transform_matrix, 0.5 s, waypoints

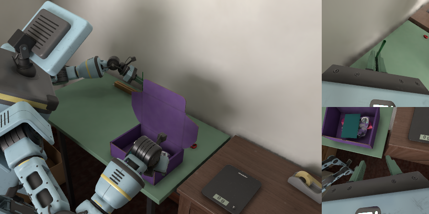R 482 -396 184, 31 38 -87, 77 -64 0, 59. L 718 316 109, 74 -40 -55, -48 -87 -1, 4. Base. Camera 150 -1120 1000, 35 75 -56, 92 -40 5
right matrix: 0.554 0.771 0.315 0.482 0.671 -0.637 0.380 -0.396 0.493 0.001 -0.870 0.184; gripper: 0.059
left matrix: 0.474 -0.485 0.735 0.718 -0.275 -0.875 -0.400 0.316 0.837 -0.013 -0.548 0.109; gripper: 0.004
base: 0.000 0.000 0.000

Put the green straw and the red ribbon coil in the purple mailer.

right matrix: 0.549 0.773 0.317 0.482 0.672 -0.634 0.382 -0.396 0.497 0.003 -0.868 0.183
left matrix: 0.488 -0.553 0.675 0.679 -0.360 -0.833 -0.421 0.300 0.795 -0.038 -0.606 0.159; gripper: 0.007
